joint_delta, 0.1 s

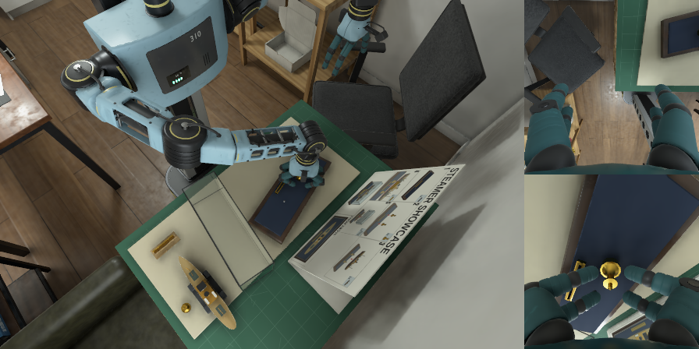R joints 88 -9 -106 55 92 -78 25, 511 68 859, 6 -8 -99, 77 64 0, 28, tips 18 -22 109, 19 22 109, -19 22 109, -19 -22 109. L joints 148 81 -126 116 106 -105 124, 378 366 1083, 0 0 -100, 0 -100 0, 112, tips 19 66 131, 19 -66 131, -19 -66 131, -19 66 131. Torso joints 683. Base. Camera 702 -278 1687, -32 30 -90, 69 72 0

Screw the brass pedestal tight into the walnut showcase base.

R506508497520493540137501t500499500i500501500m500500500r500501500 L501500501499501499500500 B500500500
